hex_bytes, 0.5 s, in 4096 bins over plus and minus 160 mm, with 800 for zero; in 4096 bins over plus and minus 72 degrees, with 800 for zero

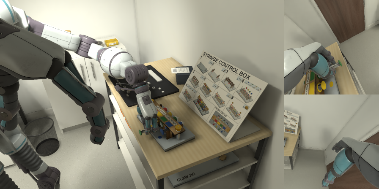R -145 195 240, 0 100 0, 99 0 -14, 119, tips 21 -14 152, 30 130 154, 6 130 155. L -21 666 742, 0 100 1, -47 -1 88, 14, tips 21 -40 154, 34 -73 155, 9 -74 155. Base. Camera 729, -4 54 84, 100 7 0

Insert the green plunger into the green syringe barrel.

8008008008008008000008008008008008008008008008007397F880B7FC8007FDFF2800800800800800800800800800800800800
